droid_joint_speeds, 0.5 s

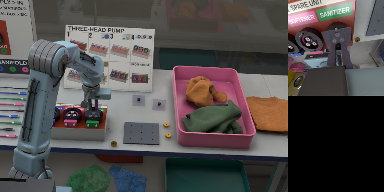R joints 25 17 4 115 -16 56 -38, 452 -155 135, 0 1 -100, 5 -100 -1, 12. Torso joints 470. Camera -809 -322 1177, 79 -3 -61, 1 -100 5

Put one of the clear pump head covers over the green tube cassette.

[-0.01, 0.06, -0.01, 0.05, 0.03, -0.13, 0.04, 1.00, 0.000]
